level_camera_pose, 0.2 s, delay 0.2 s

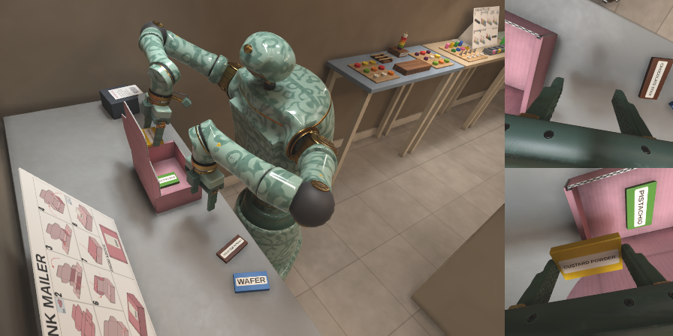R -241 650 834, -22 97 -12, 51 1 -86, 84. L -51 674 602, -2 100 0, 67 2 -74, 67. Base. Camera 1636, 9 67 74, 99 -13 0
R440662458478597488551501414084 L487669401498600500567502426067 B500500500

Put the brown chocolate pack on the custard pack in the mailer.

R442663455478597488551501414083 L505673382499600500574501433067
